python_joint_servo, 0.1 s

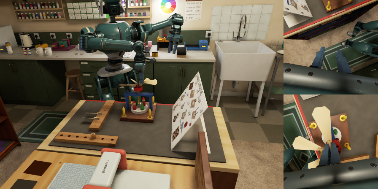R joints 101 17 -103 76 -80 81 8, 541 -60 239, 7 1 -100, 75 -66 4, 4. L joints 132 71 -119 114 -63 79 -35, 401 272 330, 8 -31 -95, -97 -26 0, 32. Torso joints 450. Base. Camera 1513 -604 734, -77 43 -47, 50 86 -5
right.servo_j([1.759, 0.302, -1.794, 1.327, -1.405, 1.408, 0.143])
right.gripper.move(0.004)
left.servo_j([2.305, 1.235, -2.081, 1.993, -1.102, 1.386, -0.612])
left.gripper.move(0.032)
torso.move(0.450)
base.move(0.000, 0.000, 0.000)

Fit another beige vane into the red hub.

right.servo_j([1.749, 0.304, -1.798, 1.331, -1.412, 1.399, 0.145])
right.gripper.move(0.000)
